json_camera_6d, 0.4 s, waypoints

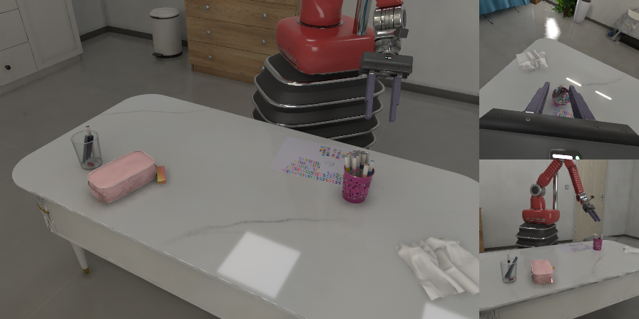R 372 -117 1061, -15 98 -16, -99 -14 10, 50. Camera 765, -1 -82 -57
{"arm": {"position": [0.372, -0.117, 1.061], "rotation": [-0.074, -0.171, -0.982, -0.986, -0.135, 0.098], "gripper": 0.050}}

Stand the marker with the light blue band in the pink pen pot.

{"done": true}
